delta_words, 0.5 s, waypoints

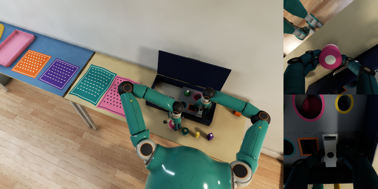R 352 1274 597, 1 100 0, 94 -1 -35, 23, tips 0 -21 145, 12 19 146, -12 19 147. L 153 1245 493, 0 100 0, -46 0 89, 49, tips 0 33 145, 12 -32 147, -12 -32 146. Base. Camera 1329, -4 87 50, 100 4 0

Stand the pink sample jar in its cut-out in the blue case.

R right 10 up 60 open 20t500488500i500513500m500514500 L right 50 up 70 away 60 tipaway 0 close 14t500489497i500509499m500508499 B500500500
